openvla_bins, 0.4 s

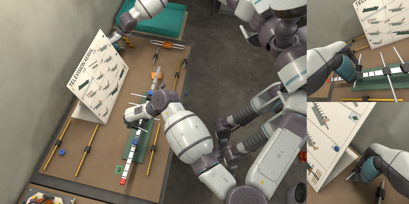R -262 -278 1548, -2 73 69, -99 9 -12, 15, tips 23 33 154, 23 81 155, 9 56 78. L -81 109 1125, -4 59 81, 100 -3 7, 14, tips 22 -33 153, 23 -81 154, 9 -55 79. Base. Camera 1119, 5 -59 -80

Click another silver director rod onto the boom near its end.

128 128 128 128 128 128 0 128 130 127 128 127 128 128 128 128 122 180 104 131 105 96 0 128 128 128 128 128 128 128 128 128 128 128 128
